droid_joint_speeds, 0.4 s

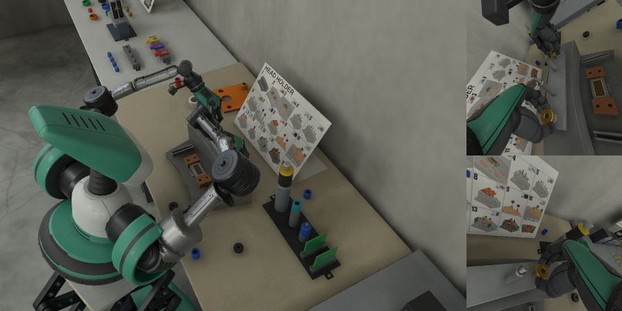R joints 144 18 -118 101 95 -95 128, 528 -80 163, 1 0 -100, 56 -83 1, 25, tips 15 29 124, 24 68 126, 6 69 125, -10 40 58, -21 39 53. L joints 104 40 -73 77 110 -78 -43, 602 115 165, 1 0 -100, -16 99 0, 24, tips 18 -27 124, 24 -66 125, 6 -66 125, -9 -41 58, -21 -41 52. Torso joints 144. Base. Camera -130 -701 1168, 49 46 -74, 68 -73 -1

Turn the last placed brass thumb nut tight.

[0.12, 0.49, 0.01, 0.54, -0.48, 0.65, -1.02, 0.68, -0.002, -0.020, 0.003, -0.001, 0.015, 0.003, 0.000, 0.013, 0.003, 0.003, -0.001, 0.003, -0.001, 0.000, 0.003, 0.19, 0.35, -0.27, 0.74, -0.69, 0.58, 1.77, 0.69, 0.002, 0.025, 0.003, 0.002, -0.012, 0.002, 0.000, -0.014, 0.000, 0.000, 0.000, 0.000, 0.000, 0.000, 0.000, -0.006, 0.000, 0.000, 0.000]
